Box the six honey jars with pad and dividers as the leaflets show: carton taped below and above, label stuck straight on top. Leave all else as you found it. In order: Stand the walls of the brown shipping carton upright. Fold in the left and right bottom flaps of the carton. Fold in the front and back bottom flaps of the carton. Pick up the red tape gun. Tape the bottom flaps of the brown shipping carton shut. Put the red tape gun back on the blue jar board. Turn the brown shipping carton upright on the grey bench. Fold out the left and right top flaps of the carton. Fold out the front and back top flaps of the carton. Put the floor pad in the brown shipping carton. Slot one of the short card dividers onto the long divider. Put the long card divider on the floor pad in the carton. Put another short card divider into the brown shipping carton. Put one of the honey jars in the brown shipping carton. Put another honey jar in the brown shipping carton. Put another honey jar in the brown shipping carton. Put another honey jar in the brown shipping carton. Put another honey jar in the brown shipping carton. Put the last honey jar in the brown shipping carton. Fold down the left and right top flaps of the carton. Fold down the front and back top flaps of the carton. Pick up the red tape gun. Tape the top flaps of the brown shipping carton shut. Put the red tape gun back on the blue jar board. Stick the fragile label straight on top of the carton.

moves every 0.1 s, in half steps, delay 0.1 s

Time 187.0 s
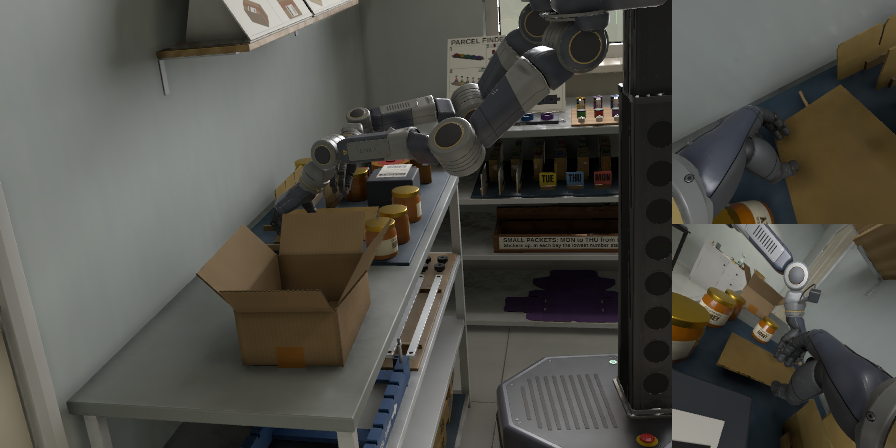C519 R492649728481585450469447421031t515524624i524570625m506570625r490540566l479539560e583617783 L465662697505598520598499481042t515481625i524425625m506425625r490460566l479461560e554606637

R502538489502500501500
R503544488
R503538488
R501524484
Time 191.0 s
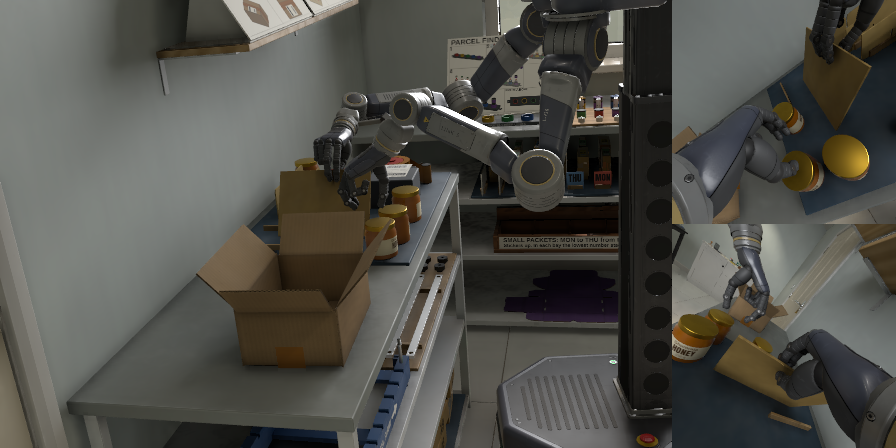C519 R489635709481585451469447421000t515540622i523555624m506556623r490543556l478541551e576614780 L509638662501600507597501475042t515481625i524425625m506425625r490460566l479461560e588618604

R499446484t500510497m499492497 L602500439493506500500e613518487
R502444487500504500500i498492497 L594500443493504500500e612512496
R507438486503524499500 L559500467
R513434485507546500500t500512496e512488540 L523500491
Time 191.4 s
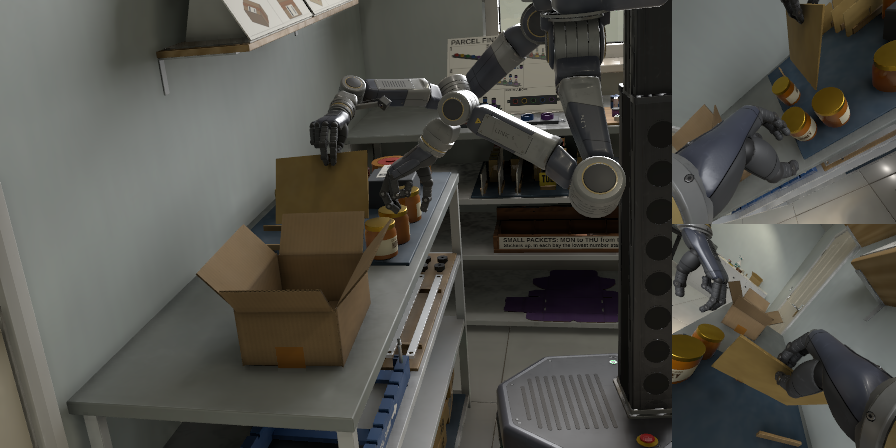C519 R488623705480585451468448421000t515540623i524554624m506555624r490543556l478541551e573610781 L530638648499600501596501472042t515481625i524425625m506425625r490460566l479461560e613622601

R515434486507552500500
R516436484504548498500
R517436482504550498500i499491497m499492496 L500500500
R515432481506554499500
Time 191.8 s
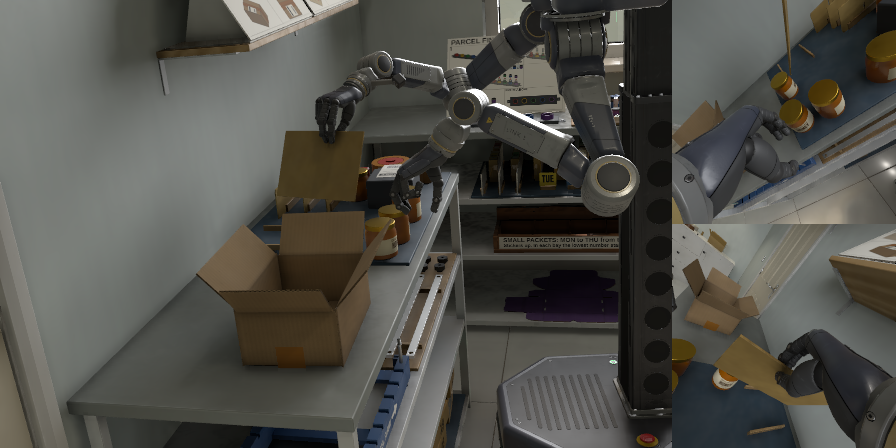C519 R490609702466588466442452434000t515540623i523554624m506555624r490543556l478541551e574606787 L533638647500600500596500471042t515481625i524425625m506425625r490460566l479461560e616622600

R514428483507556500500
R512428482508556498500
R512430482507556497500
R511430483507558497500
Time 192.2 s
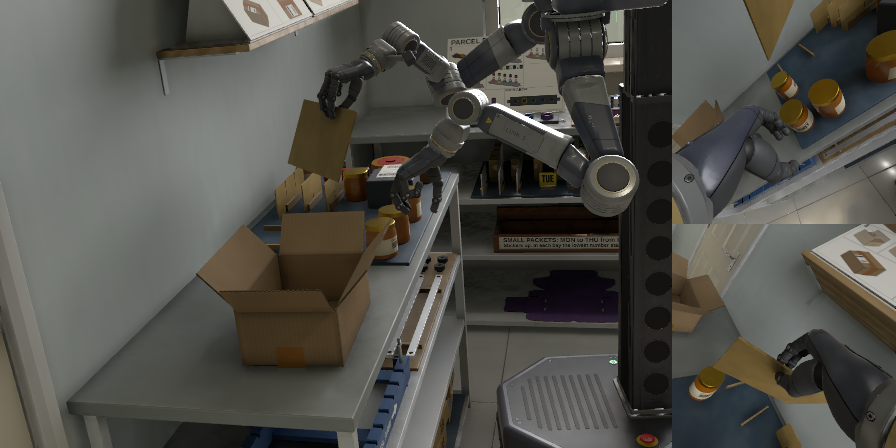C519 R493594698457589486420455460000t515540623i524553625m505554624r490543556l478541551e565600778 L533638647500600500596500471042t515481625i524425625m506425625r490460566l479461560e616622600

R511430483508558498500
R514430483508556498500
R514430483509556497500
R511432483509556497500
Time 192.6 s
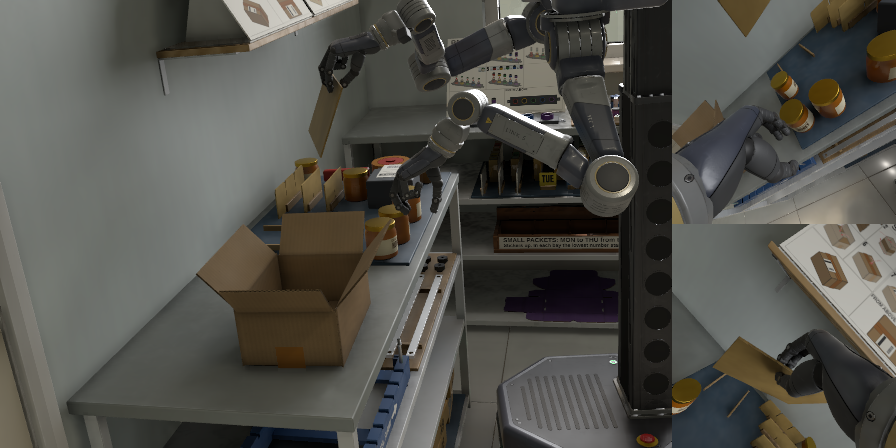C519 R495578695456589509410456495000t515540623i524553625m505554624r490543556l478541551e554585758 L533638647500600500596500471042t515481625i524425625m506425625r490460566l479461560e616622600

R510452490507540497500e495434426
R508480498503518499500
hold
hold
